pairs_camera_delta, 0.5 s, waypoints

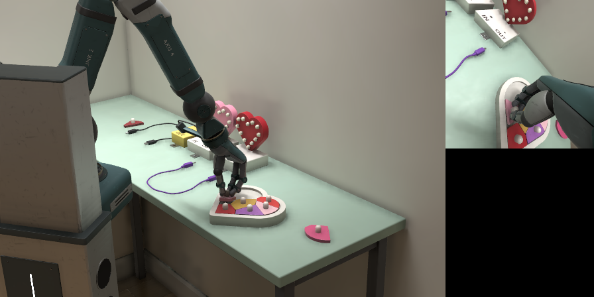R 11 103 1675, -10 98 16, 83 -1 56, 7, tips 15 35 124, 24 58 125, 6 56 125. Base. Camera 775, -3 -93 -38

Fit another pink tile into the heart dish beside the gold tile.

position x=+0 y=+4 z=+0 rotation rx=+0.0 ry=+0.1 rz=-0.1 grip=+1 thumb thumb_x=+0 thumb_y=-1 thumb_z=+0 index index_x=+0 index_y=+1 index_z=+0 middle middle_x=+0 middle_y=+1 middle_z=+0 | base forward=+0 left=+0 turn_left=+0.0
